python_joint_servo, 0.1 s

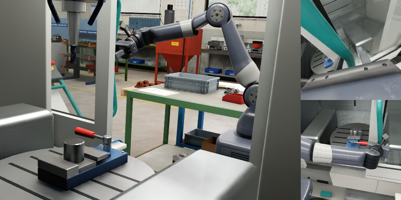R joints -13 36 67 70 60 -92, 612 310 321, 23 88 -41, 97 -26 0, 48. Torso joints 551. Camera -330 1412 448, 53 -82 -20, -83 -55 6
arm.servo_j([-0.221, 0.633, 1.168, 1.219, 1.042, -1.603])
arm.gripper.move(0.048)
torso.move(0.551)

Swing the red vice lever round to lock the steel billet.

arm.servo_j([-0.215, 0.620, 1.182, 1.219, 1.040, -1.602])
arm.gripper.move(0.065)
